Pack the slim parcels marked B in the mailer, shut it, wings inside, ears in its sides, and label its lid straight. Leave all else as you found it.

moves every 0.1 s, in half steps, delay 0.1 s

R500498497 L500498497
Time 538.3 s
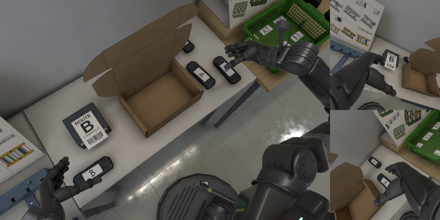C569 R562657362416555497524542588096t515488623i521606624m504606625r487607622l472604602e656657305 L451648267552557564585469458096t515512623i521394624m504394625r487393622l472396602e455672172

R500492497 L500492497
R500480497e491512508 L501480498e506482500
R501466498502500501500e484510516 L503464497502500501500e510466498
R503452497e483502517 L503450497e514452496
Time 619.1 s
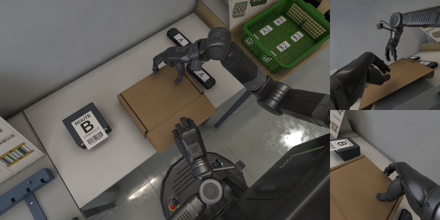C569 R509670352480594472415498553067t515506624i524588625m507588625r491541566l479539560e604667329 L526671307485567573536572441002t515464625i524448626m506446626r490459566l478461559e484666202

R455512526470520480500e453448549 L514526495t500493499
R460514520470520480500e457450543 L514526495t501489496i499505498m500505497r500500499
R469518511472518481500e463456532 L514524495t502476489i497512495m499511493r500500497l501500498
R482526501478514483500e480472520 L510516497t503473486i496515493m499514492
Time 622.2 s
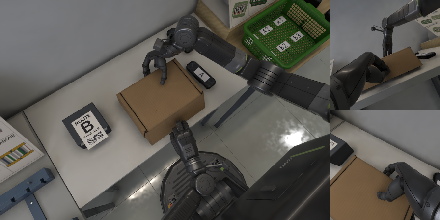C569 R499680354495583445430537561059t515511624i524585625m507585625r490541566l478539559e590653340 L524692313484558580536578450000t515452621i524451625m506452623r490458558l478458553e488669204

R504502495495496496500t500507500 L478512529504500501500t503478487i496514494m499511494r500499498l500499498
R502502494494496498500 L481506525t501485492i497509496m498507497r499499498l500499498
R503502492494496498500l500501499 L482504524t500493495i501508497m498503499r499499498e491496521
Rr500500499 L483500519t500501498i505504499m499497501r500499498l500499498
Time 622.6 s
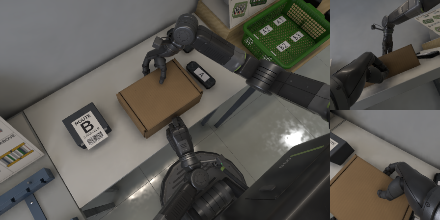C569 R499679354497582443429539559056t516516624i524587625m507586625r490540563l479539557e589653341 L521694317484556581536580452000t514453622i522449626m504455623r490456555l478457550e488670207

L486500515t499505500i501499500m501493503r500500499l500501500
Lm500492504r500501502l501502502
Lt498503501r500502504l501502504
R501502496t500499500i500493501m500494500 L497500508r500501504l501501504
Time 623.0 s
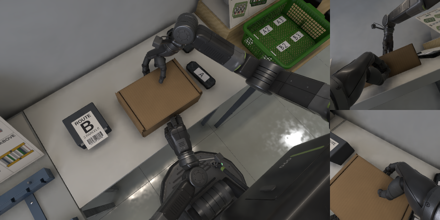C569 R500679354498582442429539559055t516518624i524588625m507587625r490540563l478540557e589652341 L520694318484556581536580452000t516457621i525449625m505457621r490457556l478458550e487669209

R495500504t500494500i500496500m500497500r500500501l500499501 L502498501m499491505r500501503l501501503
R490492510t499489500i500500501m500501500r500500502l500499503 L506498495t498502500
R488480513t499488500i500502500m500503500 L511496488i500501500r500501501
R490464513t500492500i500503500r500500502 L508490473500500500500t498504501i500500501m499494503r500500501l500500501
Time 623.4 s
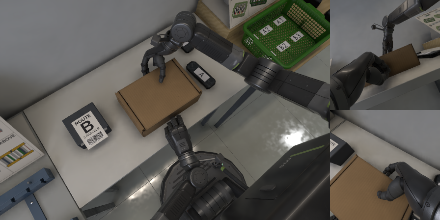C569 R498679355499581442429540558062t515510624i524587626m507587625r490540564l478539559e588651341 L520695318484556581536580452000t515457621i525449626m504452625r490458559l479460554e487669208

R493450510 L498484456500498503500t499508502i500494501m500492501r500500502l500500502
R502446507500502503500t500505500i500496500m500495500 L479478439501494506500t500512502i501487501m501487500
R512450504504506508500e522492517 L454478428503490510500t501512502i500487501m501487500r500500502l500500502
R523464503506510512500t500505500i500496500m500495500e542510514 L431476422504488511500i499490499m501492500r500500502
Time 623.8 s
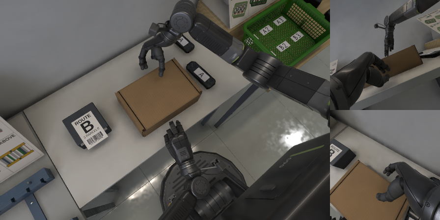C569 R497670357497581442429539558064t515507624i524587626m507586625r490540566l478539560e585647343 L518691308481555581535581453013t514468623i525441627m504439626r490459561l478460556e486667202

R529478502507512518500t500504500i500496500m500495500 L421478422503486512500m501497500r500500502l500500502
R530488500505512519500t500504500i500495500m500495500 L416480432503486512500t500501500r500500502e458444446
R529488502505512519500t500504500i500495500m500495500 L410480439503484512500i500499499r500500502e461442455
R529488502507512518500t500504500i500495500m500495500 L404480455503486512500t500499500i500500499l501500501e461442465
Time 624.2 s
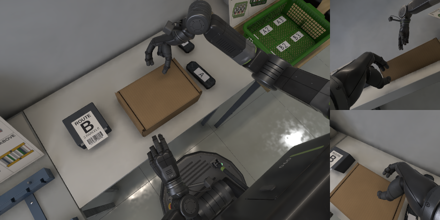C569 R502665358483583446430528566053t515513624i524581626m506580625r490540566l478539560e594651345 L502687293469552580532585458024t515473624i524434626m505434626r490459564l478460558e478657189

R530492503507512518500t500504500i500495500m500495500 L397482467503486512500m501501499r500501501e466448472
R532490501507512518500t500504500i500495500m500495500 L393480479503486512500r500501501l500501501e467450480
R530490500505512519500t500504500i500495500m500495500 L392482483500484513500l500501501
R530490500505512519500t500504500i500494500m500495500 L391482488500484513500
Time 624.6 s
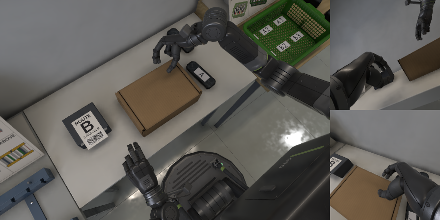C569 R507664358469582453433516573042t515517624i524575626m506574625r490540566l478539560e604656342 L481683287457547577529588462023t515472624i524434625m506435625r490460566l478461559e471646183

R530492500505512519500t500504500i500494500m500495500 L393484489502486511500
R532492501507512518500t500504500i500494500m500495500 L406486499503488510500
R530492500507512518500t500504500i500494500m500495500 L430490510
R527492501505512516500t500505500i500494500m500495500 L459494517500496503500
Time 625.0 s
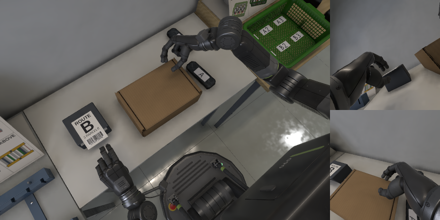C569 R512662359454579460438504578030t515522624i524567626m506567625r490540566l478539560e614662338 L460681285448543574526590466023t515472624i524434625m506435625r490460566l478461560e467639181

R526492502505510516500t500505500i500494500m500495500 L483496512
R519494502503508512500t500505500i500494500m500494500
Rt500505500i500494500m500494500
R503500500t500505500i500494500m500494500
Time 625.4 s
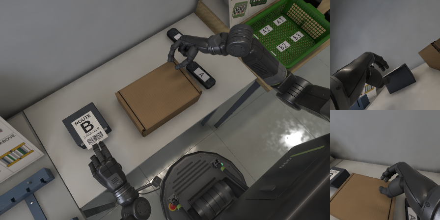C569 R516660359444576465444496582017t515528625i524560626m506560626r490540566l478539560e621665333 L457680287447542573525591466023t515472624i524434625m506435625r490460566l478461560e466639183

Rt500505500i500494500m500494500
Rt500505500i500493500m500494500
Rt500505500m500495500
R502498501t500506500
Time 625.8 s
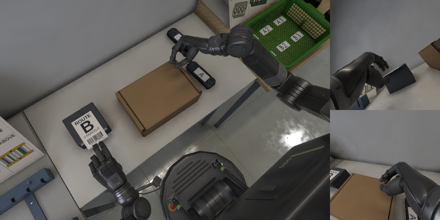C569 R516661359444575465444496582003t515534625i524552626m506553626r490540566l478539560e622666333 L457680287446542573526591466023t515472624i524434625m506435625r490460566l478461560e466639183

Rt500506500
R503498502t500506500
Rt500505499i499498499m500498499
Rt501513495i498494497m499494496r500500499l501500498
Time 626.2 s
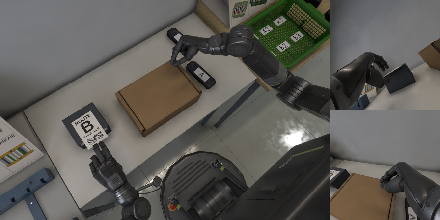C569 R517660359444575465444496582000t515540625i524550626m506551626r490540566l478539560e622665333 L457680287447542573526591466023t515472624i524434625m506435625r490460566l478461560e466639183

Rt501515494i498493497m499493496r500500497
Rt501512495i498494498m499494497l501501497
Rt500503498i499498499m500498499r500500497 L500500503
Rt500501499i499498499m500499499r500500497l501501498 L493504512
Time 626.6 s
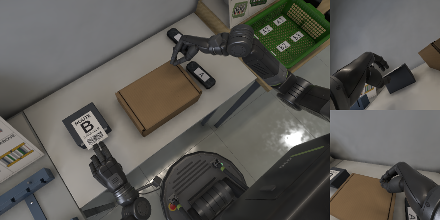C569 R517660359444575465444496582000t515543624i524550625m506549625r490540563l479540557e622665333 L457680287447542573526591466023t515472624i524434625m506435625r490460566l478461560e466639183

Rr500500497l500500498 L486508522
Rm500499500r500501498l500500498 L482508527
L485504524
Rr500501500 L487500520
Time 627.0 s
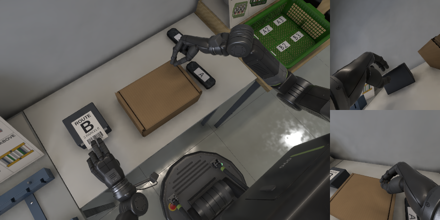C569 R517660359444575465444496582000t515541624i524550625m506550625r490541560l479540554e622665333 L454682291446542573526591466023t515472624i524434625m506435625r490460566l478461560e466641185

L488498519
Rl500500501
L498498506
hold
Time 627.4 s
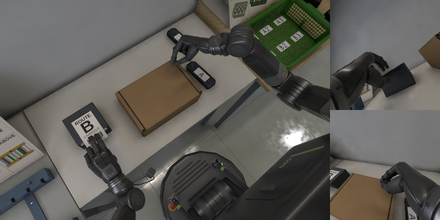C569 R517660359444575465444496582000t515541624i524550625m506550625r490541560l478540555e622665333 L452682294446542573526591466023t515472624i524434625m506435625r490460566l478461560e466642187

Lt500497500i500505500m500505500
hold
Lt500497500i500505500m500505500
Lt500497501i500505500m500505500
Li500505500m500505500
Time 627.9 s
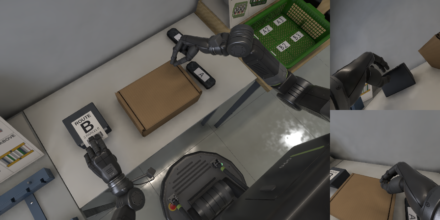C569 R517660359444575465444496582000t515541624i524550625m506550625r490541560l478540555e622665333 L452682294446542573526591466015t515469624i524439625m506440625r490460566l478461560e466642187

Lt500496500i500505500m500505500
Lt500494500i500506500m500505500
Lt500494500i500506500m500500499
Lt500495500i499501500m500499500
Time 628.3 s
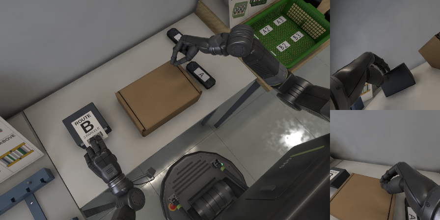C569 R517660359444575465444496582000t515541624i524550625m506550625r490541560l478540555e622665333 L452682294446542573526591466005t515465625i524445626m506445626r490460566l478461560e466642187

Lt500494500m500499500
L503496500t500496498i499505498m500503499
L502486497t501491496i498509497m499506497r500500498l501500498
L504478495t502487494i497512496m499508496r500500497
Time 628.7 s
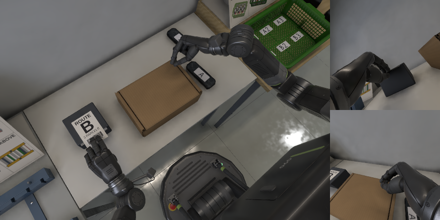C569 R517660359444575465444496582000t515541624i524550625m506550625r490541560l478540555e622665333 L452682294446542573526591466001t515460625i524445626m507444626r490460566l478461560e466642187

L509472492r500500497l501500497
L512468487i498509497m500505498r500500497e490476490
L511462486m500505498r500500497l501500497
L508460489r500500497
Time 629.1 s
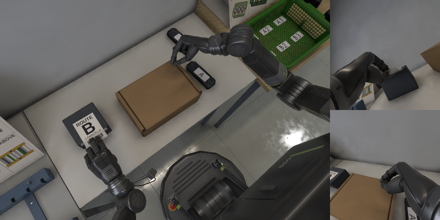C569 R517660359444575465444496582000t515541624i524550625m506550625r490541560l478540555e622665333 L453677292447543573526590466000t515458623i523448626m506447624r490460562l479461556e465639185

L508456489r500500497l500500498
L508450493t501489496r500499497l500500498
L505440496
L514440511r500499498l500499498
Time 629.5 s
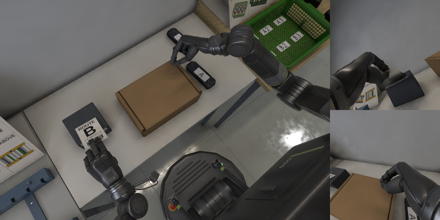C569 R517660359444575465444496582000t515541624i524550625m506550625r490541560l478540555e622665333 L455669290446543573526590466000t515459623i523449626m506447625r490460559l479461553e463633182

L529448527
L550460550
L566470568r499499499l500499499
L578476579500502500500
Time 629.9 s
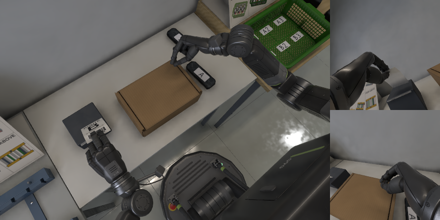C569 R517660359444575465444496582000t515541624i524550625m506550625r490541560l478540555e622665333 L460659295446543573526590466000t515459623i523449626m506447625r491459557l479460552e463633183

L582478580e517576583
L584480578
L586484578
L590492576500502500500
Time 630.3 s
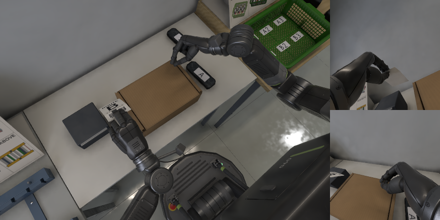C569 R517661359444575465444496582000t515541624i524550625m506550625r490541560l478540555e622666333 L475654310447543573525590466000t515459623i523449626m506447625r490458556l478459551e466649199

L594496571
L593500566e555554592
L593502563e559544590
L580502556
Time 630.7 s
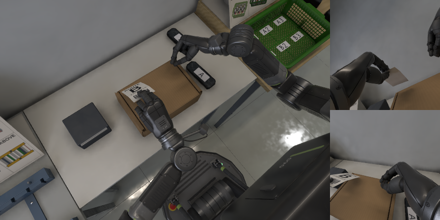C569 R517660359444575465444496582000t515541624i524550625m506550625r490541560l478540555e622666333 L493654325447543573525590466000t515459623i523449626m506447625r490458556l478459551e476662218

L563502543
L539500527
L519500512
hold
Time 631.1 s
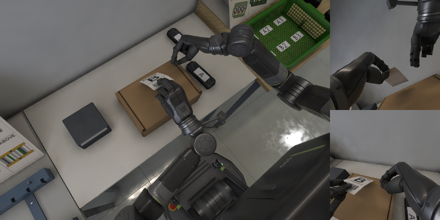C569 R517661359444575465444496582000t515541624i524550625m506550625r490541560l478540555e622665333 L507654334447543573525590466000t515459623i523449626m506447625r490458556l478459551e486668231

hold
hold
hold
hold
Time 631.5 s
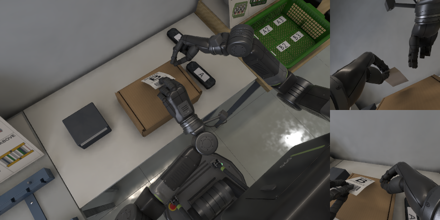C569 R517661359444575465444496582000t515541624i524550625m506550625r490541560l478540555e622665333 L507654335447543574525590466000t515459623i523449626m506447625r490458556l478459551e487668231

L498498496
hold
Lt501490497m499506497r500499499l500499500
L498498499
hold
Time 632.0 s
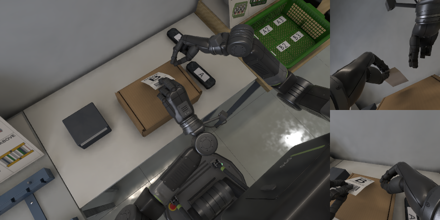C569 R517661359444575465444496582000t515541624i524550625m506550625r490541560l478540555e622665333 L507654335448543574525590466000t515459624i523449626m506447625r490458556l478458551e487668231

hold
L501512506499498502500
L502526511498496503500
L503534510499494502500
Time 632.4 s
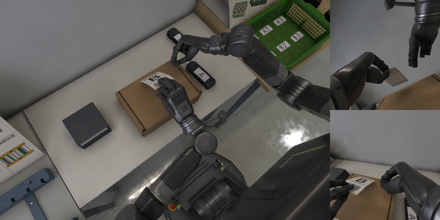C569 R517660359444575465444496582000t515541624i524550625m506550625r490541560l478540555e622665333 L507656335447543573525590465000t515459624i523449626m505447625r490457556l478458551e487668231

R497500498 L504530501499496502500
R480506487 L506526495498498499500
R461512475 L508524489
R447518467 L508522486495500496500
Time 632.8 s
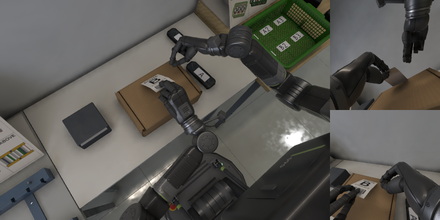C569 R515661358444575465443496582000t515541624i524550625m506550625r490541560l478540555e621666333 L508662336445543571525590465000t515459624i523449626m505447625r490457556l478458551e490669231

R443518466502502501500 L508522486494500495500
R441520465 L507518488492500494500e501502496
R443522466 L507518488492500494500
R452524471 L506516489489500494500
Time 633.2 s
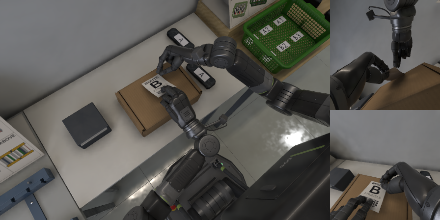C569 R503666352444575466444496583000t515541624i524550625m506550625r490541560l478540555e612668329 L509666333446548569528588461000t515459624i523449626m505447625r490457556l478458551e491671230

R464526478500502500500 L507518490489500494500
R481528485 L506516492492500494500
R492528494 L506516492492500494500
R500528497 L504516495492500494500
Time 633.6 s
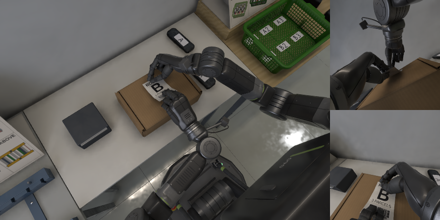C569 R497671348444575466445496583000t515541624i524550625m506550625r490541560l478540555e607670325 L511670331448554566532584456000t515459624i523449626m505447625r490457556l478458551e492671228

R501526498 L504516495492500494500t500492497i499506498m500504498
R501518498 L502510497t500497499i500502499m500501499
L501504498t500501500i499500500m500499500
Lt500501500i499499500m500498500
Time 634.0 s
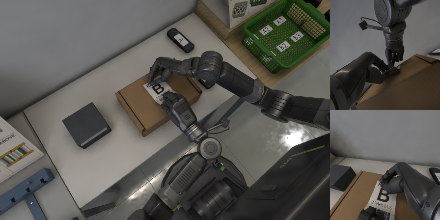C569 R497675347443575466445495583000t515541624i524550625m506549625r490541560l478540555e608671323 L511673330450559564534581452000t515460624i524448626m506447624r490457556l478458551e492672227

Lt500502500i499498500m500497500
Lt500502500i500497500
Lt500506500i500493500m500494501r500501502l500501501
Lt500510500i500490500m500493501l500500503
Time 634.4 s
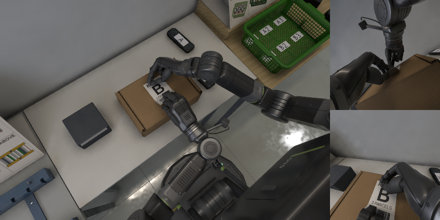C569 R497675347443575466445495583000t515541624i524550625m506549624r490541560l478540555e608671323 L511674330450559564534581452003t514462624i523445626m506444624r490457556l478458551e493672227

Lt501510500r500500505l500501503
Lt501508500i501496500r500501504l501502505
Lm501499500r500501507l501501503
Lm501499500r500501505l500500503
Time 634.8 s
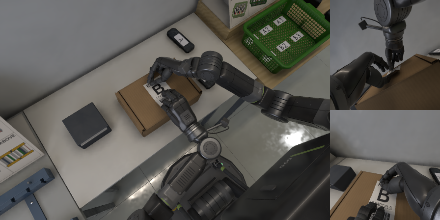C569 R497675347443575466445495583000t515541624i524550625m506549624r490541560l478540555e608671323 L511673331450559564534581452019t515471624i524437626m506438625r490459561l478460556e492672227

Lr500501503l500500502
Lr500500502
Lr500500501
Ll501500501
L502500497t500504501
L508500489
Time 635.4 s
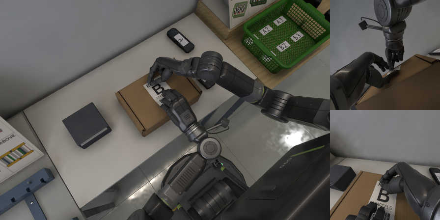C569 R497675347443575466445495583000t515541624i524550625m506549624r490541560l478540555e608671323 L511673331450559564534581452020t515471624i524437626m507437625r490460566l479460559e492672227

L515500481498500499500l500501501
L518498473t500504501
L520498470498500499500
L526504459498502499500
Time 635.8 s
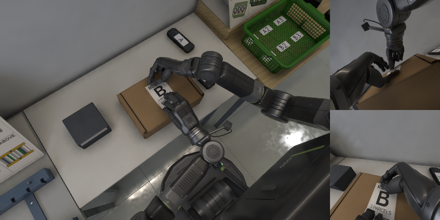C569 R497675347443575466445496583000t515540624i523550625m506547623r490541560l478540555e608671323 L513673327450559563535581452020t516471624i524437626m507437625r490460566l478461560e493672226

Rm500502501 L529510452498502496500
L530518445498504496500t499504501e502504461
L530526445498504496500e500502460
L519544462
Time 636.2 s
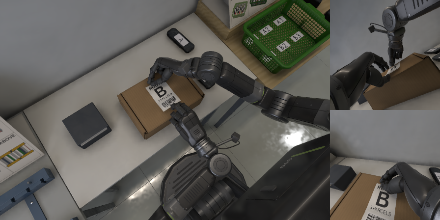C569 R497675347443575466445496583000t515540624i523550625m506548624r490541560l478540555e608671323 L519675317453561564535580451016t516467623i524437626m507437625r490460566l478461560e495674220

L505550486500502497500t500501501
L495546506t500497500
R501506498 L490534513t500496499
R512506484 L489532514i500502499m499505499
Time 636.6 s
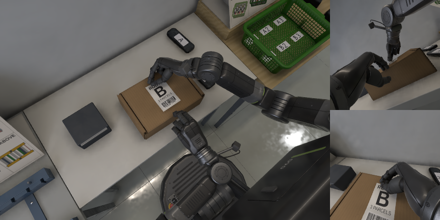C569 R497675347443575467445495583000t515541624i523550625m506550624r490541560l478540555e608671323 L521681314454560566535580452024t515472625i524434626m507431626r490460566l478461560e495674215

R524506465 Lm499507499
R533506453 Li499506498m499511498
R540506445m500498500 L492522507i499509498m499515497
R542506441 Li499510498m500516497
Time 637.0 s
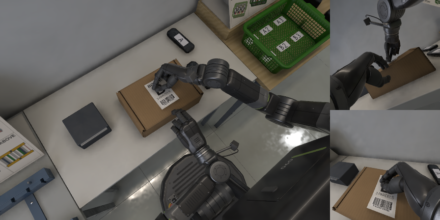C569 R502675340443575467445495583000t515541624i523550625m506550625r490541560l478540555e612673319 L521682315454559566535581452026t515470624i524430626m506427627r490460566l478461560e495674216

R540504445 Li499511498m500518496
R532502451 Li498512497m499519495
R522498461 Li498513497m499520494
R504490478 Li498513497m499521494
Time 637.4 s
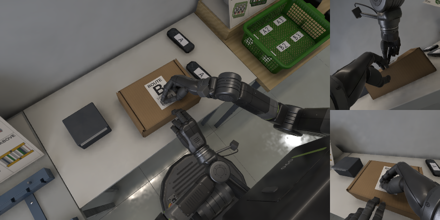C569 R510675329443575467445495583000t515541624i523550625m506549625r490541560l478540555e619676313 L521682315454559566535581453024t515470624i524432626m506429627r490460566l478461560e495674216

R485484496m500499499 Li498514497m499522493
R462486524e462490527 Lm499522493
R447494547 Li498514496m499523492
R431498568e447472560 Lm499523491
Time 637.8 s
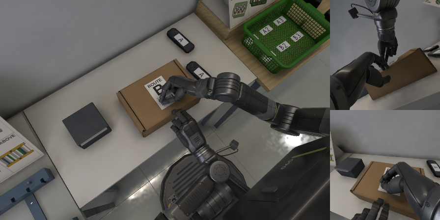C569 R506672330443575466445496583000t515541624i523550625m506549625r490541560l478540555e616676313 L520682316454558567535581453022t515470624i524434626m506431627r490460566l478461560e495674216

R427498573e446464567 Li498514496m499524491
R435500566e454466558 Lm499524490
R452504547e468474539 Li497514496m498525490
R473514525e488486519 Lm498525489
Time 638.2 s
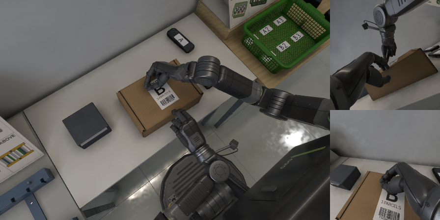C569 R493673342444575466445496583000t515541624i523550625m506549625r490541560l478540555e606670325 L520681316454558567535581453021t515470624i525436626m507433627r490460566l478461560e495674216

R492520511
R499516502 Li498513495m500526488
R499508502
Lm500527487
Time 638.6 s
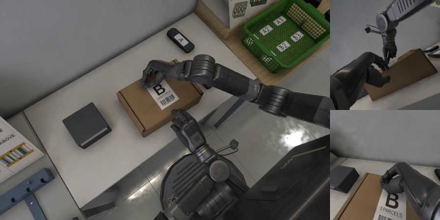C569 R491675344443575466445495583000t515541624i523550625m506549625r490541560l478540555e604668327 L520681316454558567534581453020t515470624i523436626m505433627r490460566l478461560e495673216

Li499513496m499527487
Lm501527486
Lm501527486
hold
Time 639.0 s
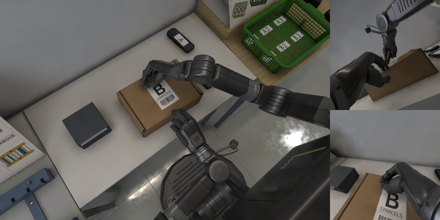C569 R491675344443575466445495583000t515541624i523550625m506549624r490541560l478540555e604668327 L520681316454558567534581453019t515470624i523437625m505434626r490460566l478461560e495673216

R506506492 Lm500527486
R518506473
R531506456 Lm499527486
R538506446
